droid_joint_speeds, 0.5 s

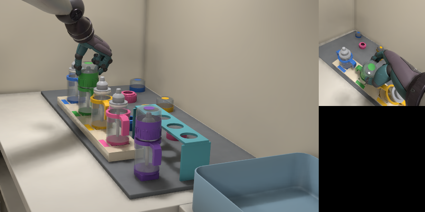R joints 58 35 70 106 -15 26 1, 545 80 966, -9 34 -94, 97 26 0, 49, tips 16 14 124, 24 79 125, 6 78 125, -10 42 56, -22 41 51. Torso joints 599. Base. Camera 102 -1340 1315, 41 87 -29, 91 -41 4

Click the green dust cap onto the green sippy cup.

[0.08, -0.08, 0.13, -0.12, 0.08, 0.19, 0.00, 0.13, -0.002, -0.034, 0.000, 0.000, 0.036, 0.000, 0.002, 0.038, 0.001, 0.001, -0.003, 0.011, 0.001, -0.004, 0.010, 0.000, 0.000, 0.000, 0.000]
